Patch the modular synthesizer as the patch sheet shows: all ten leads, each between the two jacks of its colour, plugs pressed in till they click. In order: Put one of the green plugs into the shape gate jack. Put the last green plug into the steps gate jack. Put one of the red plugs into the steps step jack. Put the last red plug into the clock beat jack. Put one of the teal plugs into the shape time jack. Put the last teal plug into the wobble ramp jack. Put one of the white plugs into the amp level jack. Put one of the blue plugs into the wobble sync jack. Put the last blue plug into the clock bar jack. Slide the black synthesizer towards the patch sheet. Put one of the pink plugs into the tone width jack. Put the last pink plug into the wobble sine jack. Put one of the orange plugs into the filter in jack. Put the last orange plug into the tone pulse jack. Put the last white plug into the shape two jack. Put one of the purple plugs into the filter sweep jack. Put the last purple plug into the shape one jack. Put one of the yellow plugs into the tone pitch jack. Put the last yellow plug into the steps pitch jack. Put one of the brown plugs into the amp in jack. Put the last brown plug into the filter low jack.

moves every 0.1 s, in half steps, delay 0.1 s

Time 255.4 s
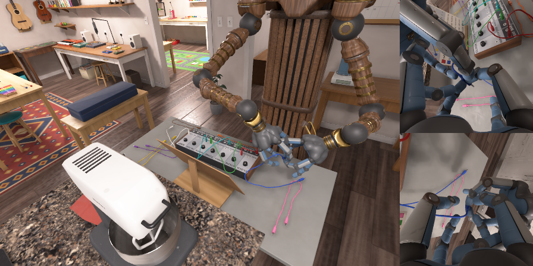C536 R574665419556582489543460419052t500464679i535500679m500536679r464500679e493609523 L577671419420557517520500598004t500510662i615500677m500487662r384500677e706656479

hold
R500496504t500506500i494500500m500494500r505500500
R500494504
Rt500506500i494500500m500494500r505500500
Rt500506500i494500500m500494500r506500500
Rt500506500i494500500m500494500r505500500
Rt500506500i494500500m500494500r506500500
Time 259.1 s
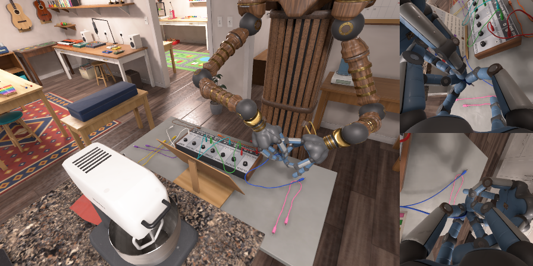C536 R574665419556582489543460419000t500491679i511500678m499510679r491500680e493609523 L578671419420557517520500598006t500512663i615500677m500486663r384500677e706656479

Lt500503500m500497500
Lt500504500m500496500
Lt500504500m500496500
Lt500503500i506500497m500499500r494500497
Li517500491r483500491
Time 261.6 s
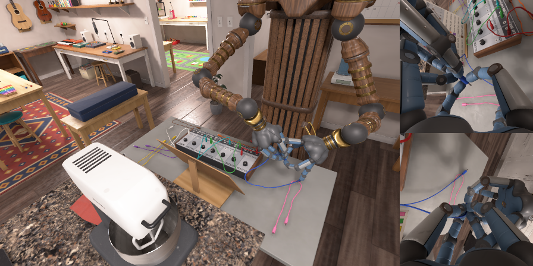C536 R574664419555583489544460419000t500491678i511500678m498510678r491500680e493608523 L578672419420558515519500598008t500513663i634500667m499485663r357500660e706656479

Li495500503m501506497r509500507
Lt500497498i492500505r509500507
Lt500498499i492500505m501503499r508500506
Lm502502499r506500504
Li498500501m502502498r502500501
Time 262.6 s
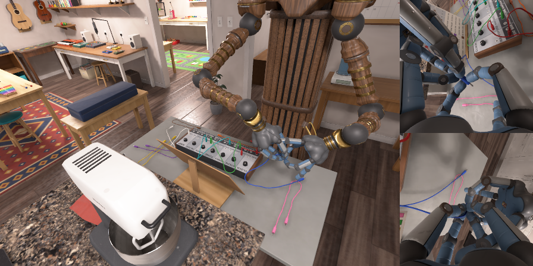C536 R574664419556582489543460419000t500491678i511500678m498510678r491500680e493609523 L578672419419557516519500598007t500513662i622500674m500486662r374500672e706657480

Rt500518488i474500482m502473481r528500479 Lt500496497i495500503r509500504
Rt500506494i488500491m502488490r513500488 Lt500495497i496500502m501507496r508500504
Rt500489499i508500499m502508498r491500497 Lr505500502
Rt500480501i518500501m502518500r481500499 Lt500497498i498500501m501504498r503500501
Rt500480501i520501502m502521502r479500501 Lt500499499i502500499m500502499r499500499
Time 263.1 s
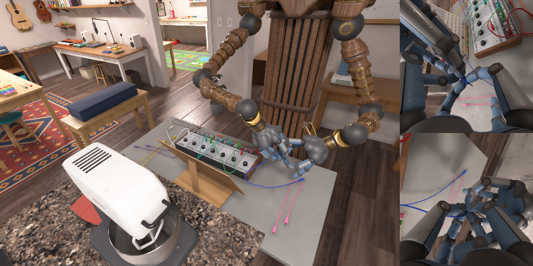C536 R574665419556582489543460419013t500482677i516500676m500515676r486500676e493609523 L578672419419557516519500598006t500512662i617500677m500486662r383500676e706657480

Rt500488502i514501503m500516503 Li506500497r494500497
Rt500497500i505500501m500506501r494500501 Li508500496m500503498r491500496
Li508500496r491500496
Rt500501500m500499500
Li504500498r496500498
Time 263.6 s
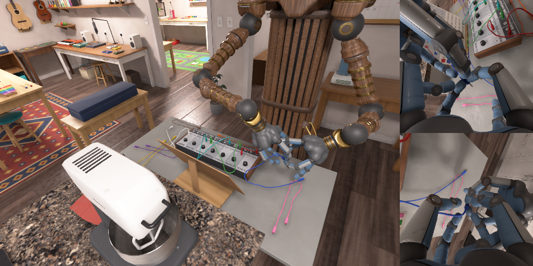C536 R574665419556582489543460419039t500471679i529500679m500529678r471500678e493609523 L578672419419557516519500598007t500513663i625500672m500486663r374500672e706657480

hold
hold
hold
hold
R504502503t500505500i495500500m500496500r504500500
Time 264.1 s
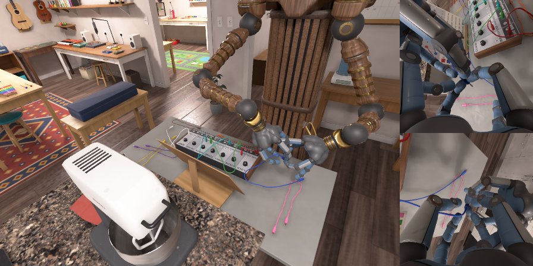C536 R574665419556582489543460419038t500471679i529500679m500529679r471500678e493609523 L578672419419557516519500598007t500513663i627500671m500486663r372500671e706657480

R506504504
Rt500505500i495500500m500496500r504500500
R502500504t500505500i495500500m500495500r504500500 Li501500499
Rt500505500i495500500r504500500 Lt500497498i499500500m500504497r501500501
Rt500505500i495500500m500495500r504500500 Li497500501m500505496r504500502
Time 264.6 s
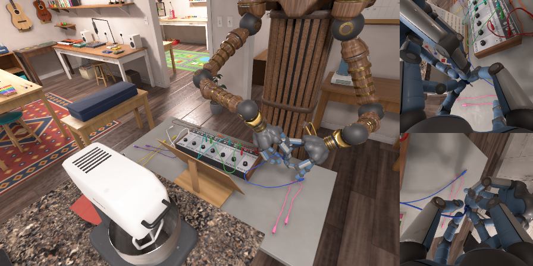C536 R575665419556582489543460419024t500479679i523500679m500523679r476500679e494610523 L578672419419557516519500598007t500513662i626500672m500486663r372500671e706657480

Rt500505500i494500500m500495500r505500500 Li495500502
Rt500505500i494500500m500495500r505500500 Lt500498499i498500501m500503498r502500501
Rt500505500i494500499m500495500r505500500 Li501500500
Rt500505500i493500499m500494500r505500500 Li504500499r498500499
Rt500505500i493500499m500494500r505500500 Lt500497498i502500499m500504498
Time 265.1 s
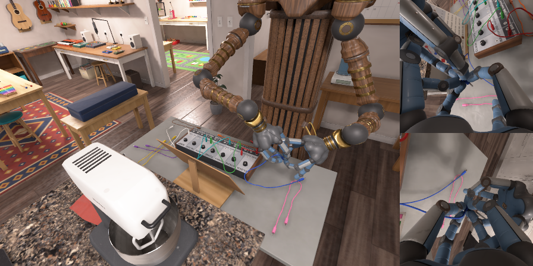C536 R575665419556582489543460419011t500486679i516500679m500517679r483500679e494610523 L578672419419557516519500598007t500513663i625500673m500486662r375500673e706657480

Rt500501500i494500500m500494500r505500500 Lt500498498i501500499m501503498
Rt500499499i494500499m500493499r506500499 Li501500499r499500499
Rt500499499i496500499m500499499r501500499 Lt500497498i501500500m501504497r500500499
Rt500510495i488500492m500488492r511501493 Li497500502m501505497r503500501
Rt500518491i478501485m500478485r522501486 Lt500496497i494500503m501506496r505500503
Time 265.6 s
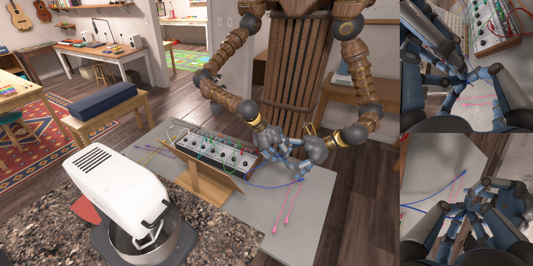C536 R575665419556582489543460419006t500488679i511499680m500513679r486499679e493610523 L578672419419557516519500598007t500513663i626500672m499486663r375500672e706657480

Rt500522487i471501478m500470479r529501480 Lm501505497r506500503
Ri474500481 Lt500499499i498500501m501503498r502500502
Li503500499r498500499
Li505500497r495500497
Rt500518489i476500483m499474482r527500482 Li505500497r495500497
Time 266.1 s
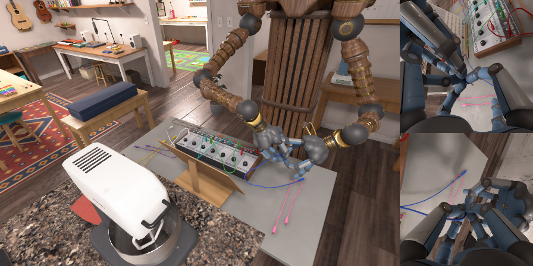C536 R575665419556582489543460419000t500491678i508500677m501510678r488500678e494610523 L578672419419557516519500598006t500512662i624500673m500487662r377500674e706657480

Rt500508493i487500490m499485489r516500489
Rt500491499i507500498m499505497r497500497 Li503500498r497500498
Rt500481501i520500502m499517501r485500501
Rt500480502i522501503m499520503r482500502
Rt500486502m500517504 Lt500498499i501500500m500504498r501500501
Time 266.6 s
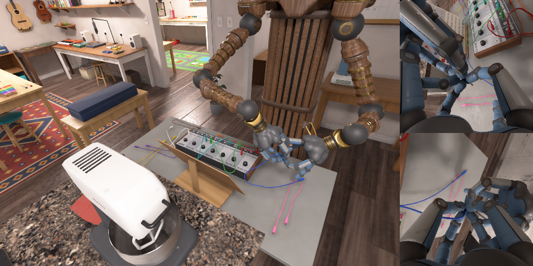C536 R575665419556582489543460419028t500475678i522500677m500522677r477500678e494610523 L578672419419557516519500598006t500512662i626500672m500487662r373500671e706657480

Rt500496500i507500501m500507501r493500501 Li497500502m500505497r504500503
Rm500501500r499500500 Li495500503r506500503
Rt500501500 Lt500497498i494500503r507500504
Lt500498499i498500501m500503498r502500501
Li503500498r497500499
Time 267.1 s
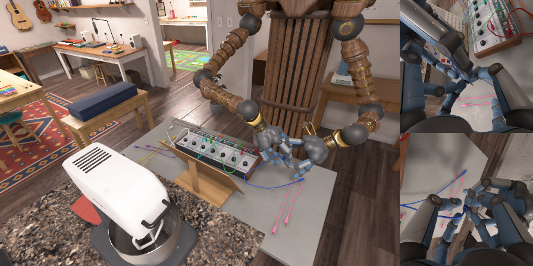C536 R575665419556582489543460419038t500471679i529500679m500529679r471500679e494610523 L578672419419557516519500598005t500512662i621500675m500487662r379500675e706657480

Li505500497r495500497
Li505500497r495500497
hold
Li503500499r497500498
Rt500505500i496500500m500495500r505500500
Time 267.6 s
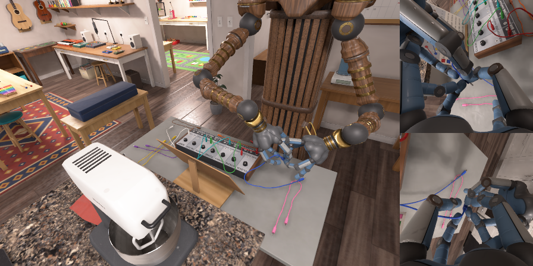C536 R575665419556582489543460419038t500471679i529500679m500529679r471500679e494610523 L578672419419557516519500598005t500512663i626500672m500487662r373500671e706657480

R499500503
R497502504t500505500i496500500m500495500r505500500 Lt500497498i500500499m499504497r501500501
Rt500505500i495500500m500495500r505500500 Li498500501m499505497r504500503
Rt500505500i495500500m500494500r505500500 Li497500502m500505497r506500504
Rt500505500i495500500m500494500r505500500 Lt500498499i497500502m500503498r505500502
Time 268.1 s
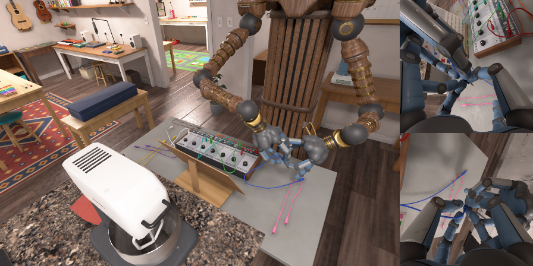C536 R575666419556582489543460419024t500479679i524500679m500523680r478500679e493610523 L578672419420557516519500598005t500512663i625500673m500487663r375500673e706657480

Rt500505500i494500500m500494499r506500500 Lt500498498i499500500m501504497r501500500
Rt500505500i494500500m500493499r506500500 Lt500497498
Rt500505500i494500499m500494499r506500499 Lt500497497i498500501m501505496r501500501
Rt500505500i493500499m500495500r506500499 Lt500496497i496500502m500506496r504500502
Rt500505500i493500499m500495500r506500500 Li495500503m500507495r506500503
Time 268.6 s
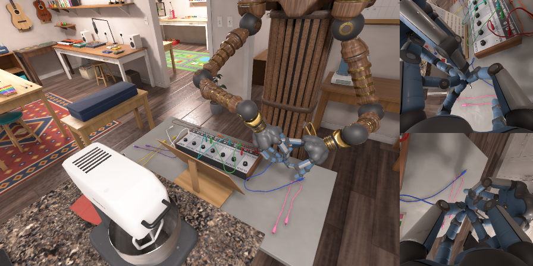C536 R575666419556582489543460419009t500486679i517500679m500515679r486500679e493610523 L578672419419557516519500598005t500512663i621500674m500487663r378500674e706657480

Rt500505500i494500500m500495500r505500500 Li495500502m500506496
Rt500506500i494500500m500494500r506500500 Lm501507495r504500502
Rt500506499i494500499m500494499r507500499
Ri493500499m500493499 Lt500495496i499500501
Rt500506497i493500497m500493497r508500496
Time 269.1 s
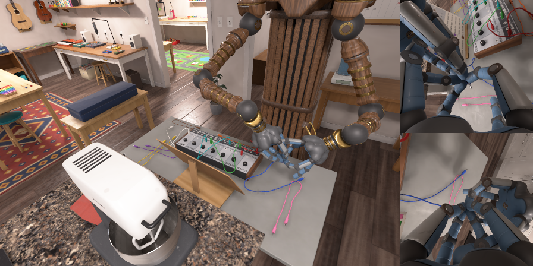C536 R575666419556582489543460419002t500490681i513500681m500512681r489500682e493610523 L578672419419557516519500598005t500512663i616500676m500487663r384500677e706657480

Rt500508496i491500495m500491495r510500494
Rt500507496i492500495m500492495r509500495
Rt500508496i491500495m500491495r510500495
Rt500507496i492500496r509500495
hold
Rm500492495
Rt500506497
Rm501492496r508501496
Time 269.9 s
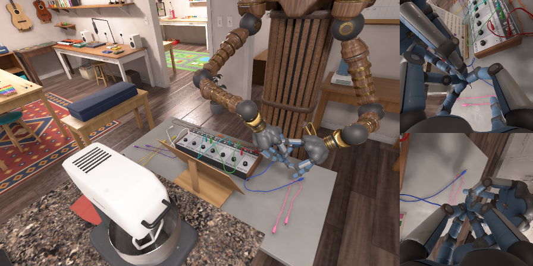C536 R575666419556582489543460419001t500490680i512500680m500511680r489501681e493610523 L578672419419557516519500598005t500512663i616500677m500487663r384500677e706657480

Rm501492496
Rt500506496i493501496
Rt500504497i494501496m501494496r506501496
Rt500494498i503501498m501503498r496501498
Rt500484499i514500499m501514499r485501499
Rt500477501i517500499m501518499r481501499
Rt500485500i517500500m500517500r484500500 Lt500496498m501505497
Ri513500501m499514501 Lt500498499i503500498m501503498r497500499
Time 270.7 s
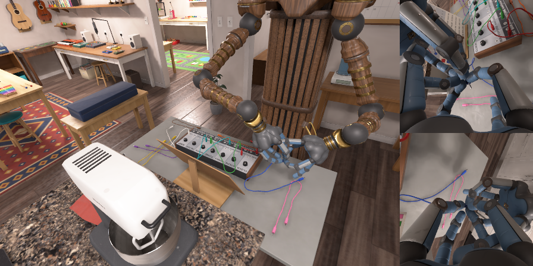C536 R575666419556582489543460419031t500472680i523501678m501523678r476502679e493610523 L578672419419557516519500598005t500512663i616500677m500487663r384500677e706657480

Rm499507501r497499500 Li507500496r493500497
Ri501500501m500501501 Lt500498498i509500495r491500496
Rt500501500i498500500m500498500 Li508500496r492500496
Ri497500500
Ri497499500m499498500r501499500 Li504500498r497500498
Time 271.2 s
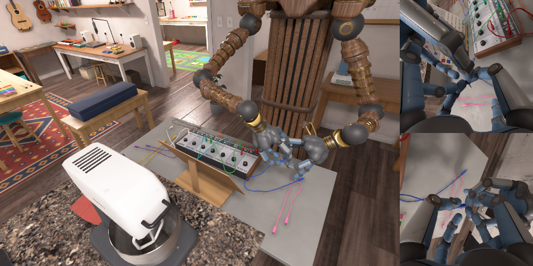C536 R575666419556582489543460419041t500470679i531501679m501531679r470501679e494610523 L578672419419557516519500598005t500512663i625500673m500487663r375500673e706657480

Lm500504497
hold
R497494504t500494500i505500500m500505500r495500500 Lt500497497i500501500m500505496r501500500
R491484504t500493500i507500500m500506500r493500500 Lt500496497i497500502r504500502
R477466507 Lt500497498i495500502m500504497r505500503
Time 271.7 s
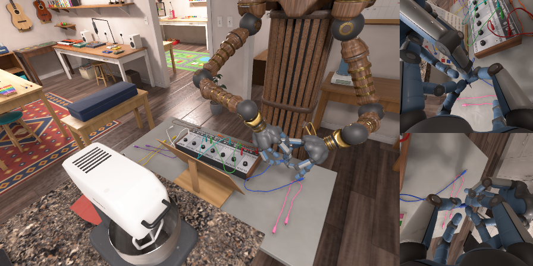C536 R574664419556582489543460419046t500466679i532500679m500533679r468500679e493609523 L578672419419557516519500598005t500512663i625500672m500487663r374500672e706657480

R461442511e475472508 Lt500498498i498500501m500503498r502500501
R446426518e465464515 L504502503i502500499r498500499
R438422528e461464524 L510512502499502498500i505500497r496500498
R435432545e460478540 L511522499491506495500r496500498
R434452564e456490560 L504526496477516489500
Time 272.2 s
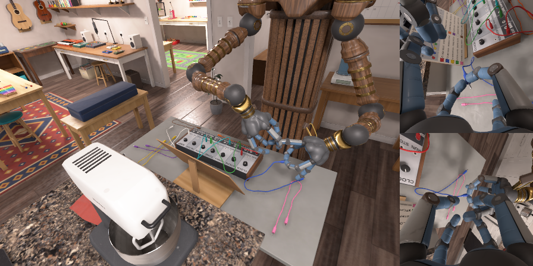C536 R559647426555582488543460419052t500464679i536500679m500535679r464500679e483602531 L580675418421559516521503598005t500512662i626500672m500487663r373500672e707656480

R438474578e458502572 L495528494466526486500t500497498m501504497
R444490581e463508574 L485530492460532482500i499500501m501505497r502500501
R457498571e474512564 L482530491459534480500t500496497i495500503m500506496r504500502
R471500550e486510543 L479528490461536479500i493500504r505500503
R486500529e493504521 L479528490462536481500t500495497i492500504m500507495r506500503
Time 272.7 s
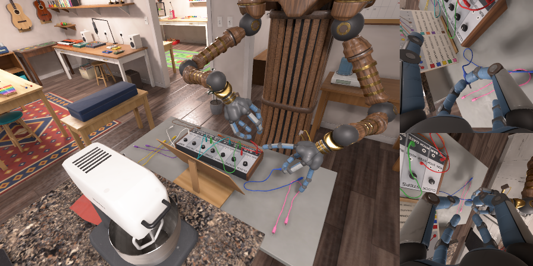C536 R546643444556582488543459419052t500464679i536500679m500535679r464500679e473604550 L576684415437576514552529580005t500512662i623500673m500487663r376500673e707647462

R495500512 L479530488463538480500i494500503m500508495r506500503
R500500504 L477528489467540478500i496500502e468450418
L477528489470542479500t500495496i497500501r504500502e461448417
L478528491471544478500e454450425
L478528491473544478500e446452431
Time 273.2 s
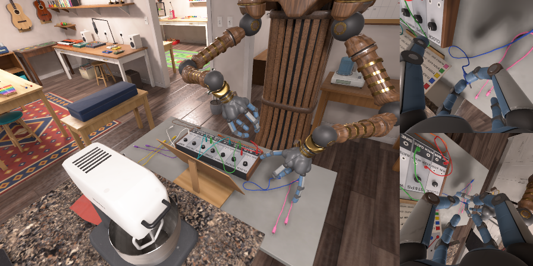C536 R545643445556582489543460419052t500464679i536500679m500535679r464500679e473604551 L571693411458590509584535542005t500512663i616500677m500487663r383500676e698634441

L479526488476546478500e439450435
L480528487478546478500e432450440
L480530487480546477500e426452445
L482530487484548477500
L484530486486548476500
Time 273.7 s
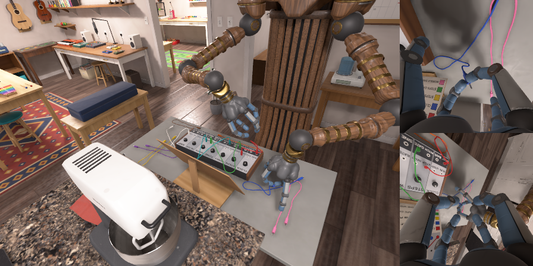C536 R545643445556582489543460419052t500464679i536500679m500535679r464500679e473604551 L566702407482598504598519493005t500512663i616500677m500487663r383500677e680621426

L484530486488550475500
L484536481489544478500
L485546474493528486500
L487550473497514490500
L491540478498506496500t500497498m500506496r501500500e457502503
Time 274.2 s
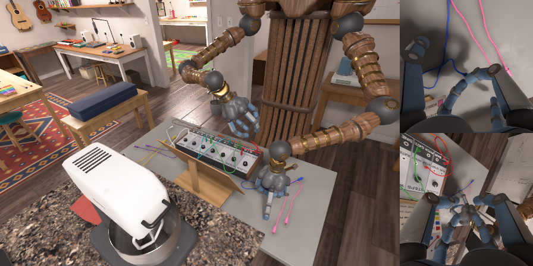C536 R545643445556582489543460419052t500464679i536500679m500535679r464500679e473603551 L562714400500600501591500460000t500508660i616500677m500492660r383500677e661616421

L496524487t500498499
L500508496t500499503i530500481m500501503r470500480
Lt500498503m500502503
Lr475500483
L501498502500500500500t500498498i508500494m500503497r492500494
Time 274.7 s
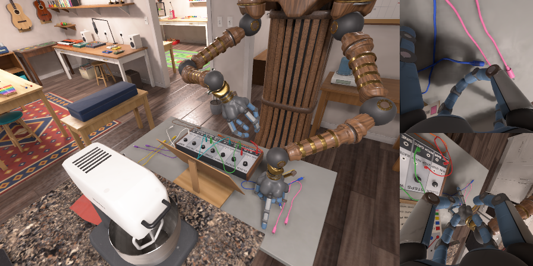C536 R545643445556582489543460419052t500464679i536500679m500535679r464500679e473603551 L561717398500600500591500459000t500508664i643500660m500492664r356500659e659616422

Lt500497497i497500503m500505496r504500503
Li492500506r507500506
Li495500505
Li496500503r507500505
L501494502t500499499i498500502m500503498
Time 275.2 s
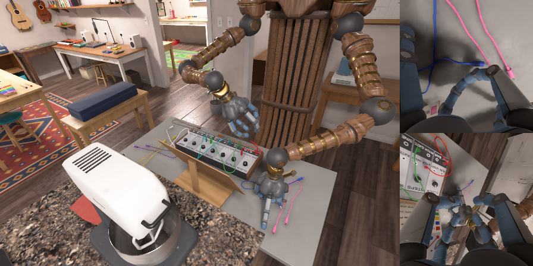C536 R545643445556582489543460419052t500464679i536500679m500535679r464500679e473604551 L561717398500600500591500459000t500508663i639500664m500492663r362500664e659616422

L501484502t500507500i501500500m500494499r501500500
L501470502500496500500t500518500i505500496m500482500r492500494
L504458500500484500500t500521500i508500493m500476500r489500492
L508450498500472500500t500518500i505500496r491500493
L513450496500462500500t500509500i505500496m500489501
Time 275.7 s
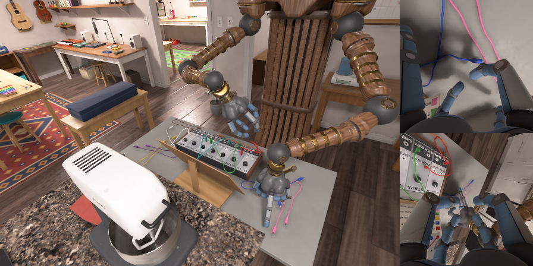C536 R545643445556582489543460419052t500464679i536500679m500535679r464500679e473604551 L562709398500600500595500470037t500529663i643500661m500472662r355500658e662614420

L521456494500454500500i504500497e518494496
L527460491502452499500m500499500e521494496
L531464487502452499500e522500500
L535472485500452500500e524506504
L535488485500454500500e521510507
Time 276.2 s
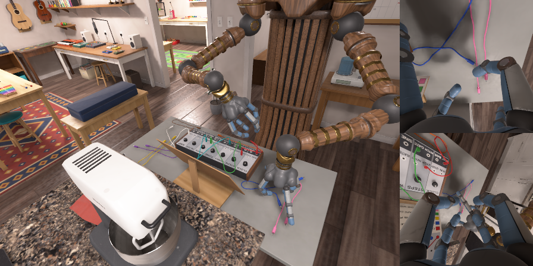C536 R545643445556582489543460419052t500464679i536500679m500535679r464500679e473604551 L569699394500600500599500516044t500532663i646500658m500468663r355500659e670614420

L523516493500464500500
L512540496499474498500
L503540501
L499526503500498500500
L501510502
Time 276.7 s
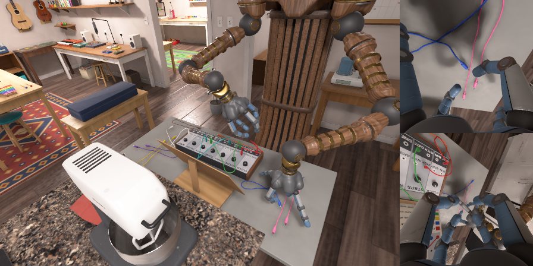C536 R545643445556582489543460419052t500464679i536500679m500535679r464500679e473603551 L572706393500600500593500536044t500532663i646500657m500468663r355500659e671619423

L502502504
hold
hold
L502486504
L505476506500506500500
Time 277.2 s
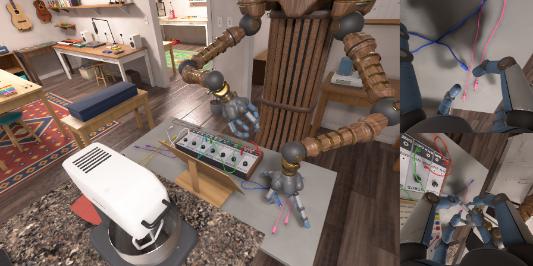C536 R545643445556582489543460419052t500464679i536500679m500535679r464500679e473603551 L573706393500600500594500535044t500532663i646500657m500468663r355500659e672619423

L518474518500522500500
L534478532500538500500e534484492
L545480542500546500500e546480493
L548482548500550500500e549482496
L549486549500552500500e548482498
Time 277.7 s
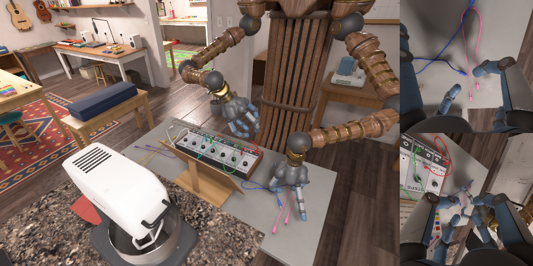C536 R545643445556582489543460419052t500464679i536500679m500535679r464500679e473604551 L582700402500600499600500501044t500532663i646500657m500468663r355500659e684615422

L549488549502554499500
L549488549502552499500
L551490548501552497500
L551490548501552497500
L549490549502552499500
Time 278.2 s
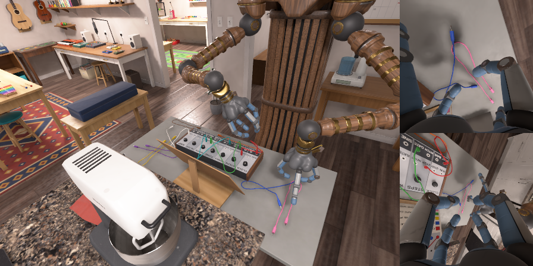C536 R545643445556582489543460419052t500464679i536500679m500535679r464500679e473604551 L596697415500600499587500451044t500532663i646500657m500468663r355500659e698609423

L549494549502552499500e538466497
L549496549502552499500
L549500549502552499500
L548506548502550499500
L537524538502542499500
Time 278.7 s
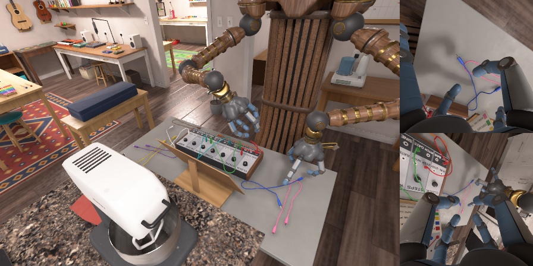C536 R545643445556582489543460419052t500464679i536500679m500535679r464500679e473604551 L609697428499600500552500415044t500532663i646500657m500468663r355500659e710600423

L523542524501532497500
L512542512499518498500
L503530505
L501516502
hold
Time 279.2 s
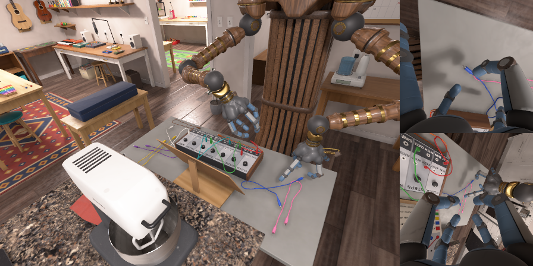C536 R545643445556582489543460419052t500464679i536500679m500535679r464500679e473604551 L612707431500600500538500408044t500532663i646500657m500468663r355500659e711602424

hold
hold
L499522503500496500500t500497500m500505500
L498546505500494500500
L498554505500494500500t500495500m500505500
L501548502500496500500t500495500m500505500
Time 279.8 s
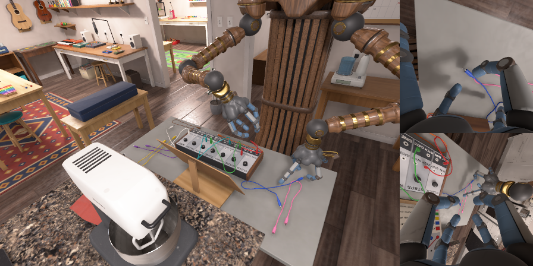C536 R545643445556582489543460419052t500464679i536500679m500535679r464500679e473604551 L612713432500600500541500409038t500530663i646500657m500472663r355500659e709607426

L501534502t500495500m500505500
L499518503t500495500m500505500
Lt500495500m500505500
Lt500495500m500505500
L501498502t500495500m500505500
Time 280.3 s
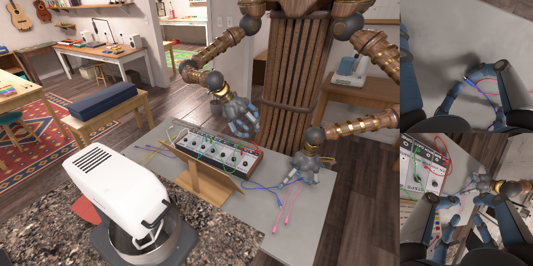C536 R545643445556582489543460419052t500464679i536500679m500535679r464500679e473603551 L612720432500600500542500409023t500522663i646500657m500479663r355500659e708609427

Lt500495500m500505500
Lt500495500m500505500
Lt500495500m500505500
Lt500495500m500506500
Lt500495500m500506499
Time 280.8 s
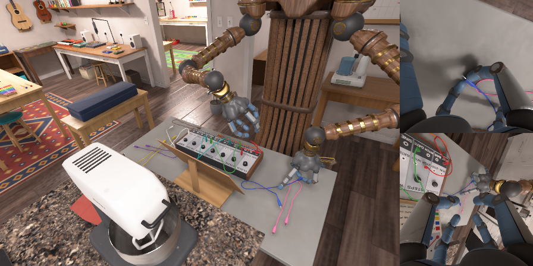C536 R545643445556582489543460419052t500464679i536500679m500535679r464500679e473604551 L612720432500600500542500409009t500514663i646500657m500486663r355500659e708609427

Lt500500499m500501499
Lt500498498i498500502m500504496r500500499
R501498502 L499496503t500495495i494500505m500509492r502500502
R503496496500496500500 L499484503t500493495i492500506m500511492r503500503
R507492488500492500500 L499468503499500503500t500495496i493500506m500508494
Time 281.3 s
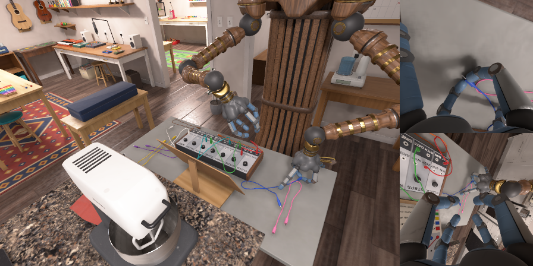C536 R545643445556582489544460419052t500464679i536500679m500535679r464500679e473603550 L612720432500600500542500409005t500513663i643500660m500488662r359500662e709609427

R513486476501488502500 L496444502497502513500t500494496i495500504m500509494r501500501
R520480463499482503500 L491424500494504523500t500493495i496500503
R524474454499478503500 L479414497489508537500m500510493
R524474450501476502500 L464414495487510546500t500492494m500511492r501500501
R526474449500476500500e539462416 L452418493486510552500i499500501m500512491
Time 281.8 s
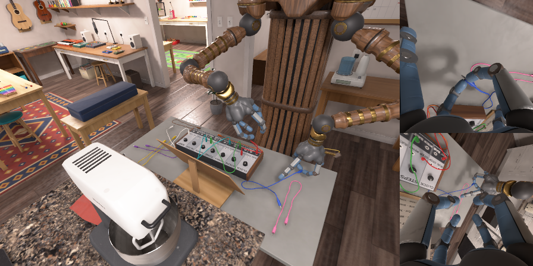C536 R550638435556583499557461428052t500464679i536500679m500535679r464500679e479596532 L608701431479598494538503408005t500512663i635500666m500488663r360500663e725602433

R528476448499476498500e542460419 L445422494482510554500
R530482452499476498500 L441424494482510554500t500491493i498500501m500514490r501500501
R531490455499478498500 L441426494481510552500
R533510472497482499500 L445430492480508550500t500490492i498500501m500515488r501500501
R531526491498488501500 L450438494482506545500
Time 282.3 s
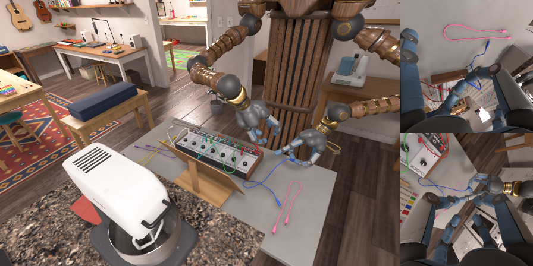C536 R558634422556582512571460442052t500464679i536500679m500535679r464500679e492589513 L591680428436575484527503404005t500512663i633500667m500488663r361500664e739608449

R523526502 L462454499487504533500t500489491i499500501m500517487r501500501
R514520506 L474470502491502522500
R521530510499500498500 L487486502t500488490i498500501m500518486r501500501
R534548514e513526498
R548564516e516534501 Lt500487489i498500501m500519484r502500501
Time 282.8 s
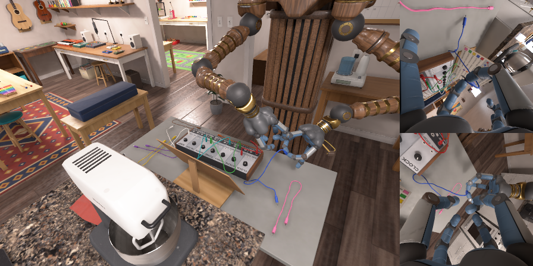C536 R565643422556582514573459445052t500464679i536500679m500535679r464500679e495594512 L583670427421558480524500403004t500512663i631500669m500488663r362500665e741614455

R553572516e521540501
R550572515e522540500 Lt500486488i498500501m500520483
R543562514 Li498500502m500521482r498500498
R533546513
R521530510 Lt500485487i498500501m500522481
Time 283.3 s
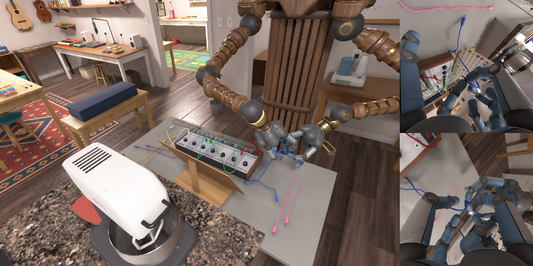C536 R578662425556582514573459445052t500464679i536500679m500535679r464500679e500604513 L584671427421558480524500403004t500512663i629500670m500488663r370500670e741614455

R510512506 Lt500484486i498500501m500523480r495500496
hold
R502500504 Lt500483485i499500501m500524478r493500495
hold
Rt500502500i497500500m500496500r503500500 Lt500483484i498500501m500526477
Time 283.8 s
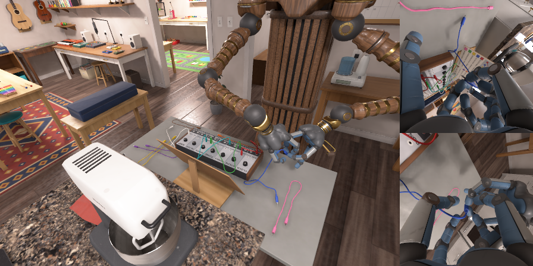C536 R580665426556582514573459445052t500464679i536500679m500535679r464500679e500605513 L584671427420557480524500403004t500512663i627500672m500488663r374500673e742614456

R502500504t500505500i494500500m500494500r505500500
R502502504r505500500 Lt500482483i498500501m500527475r493500495
Rt500505501i494500500m500494500r505500500
Rt500505500i494500499m500494499r505500499 Lt500481482i498500501m500528473r493500495
Rt500505500i494500500m500494500r505500500
